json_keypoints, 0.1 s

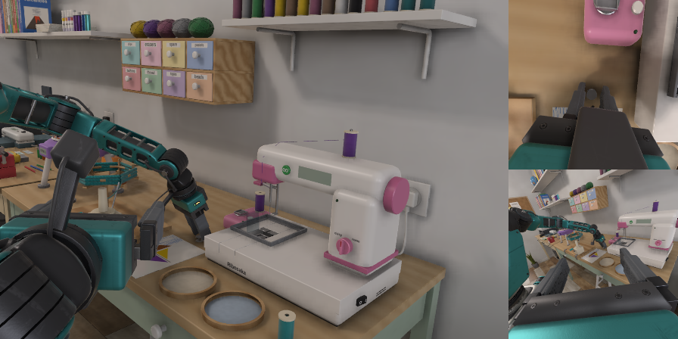R 413 -98 305, -3 100 -7, 100 3 -2, 94. L 450 533 26, 31 24 -92, 61 -79 0, 30. Camera 555 -526 470, 2 97 -25, 100 -1 4
{"right": {"points": [417.6, -218.0, 313.7, 356.5, -100.3, 306.4, 470.4, -96.5, 304.2]}, "left": {"points": [411.8, 503.6, 136.4, 464.8, 512.8, 26.2, 434.3, 552.6, 26.3]}}

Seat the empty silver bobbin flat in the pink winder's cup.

{"right": {"points": [417.5, -218.0, 313.7, 356.4, -100.2, 306.4, 470.3, -96.4, 304.3]}, "left": {"points": [412.7, 504.4, 133.8, 464.9, 514.6, 23.6, 435.7, 552.3, 23.6]}}
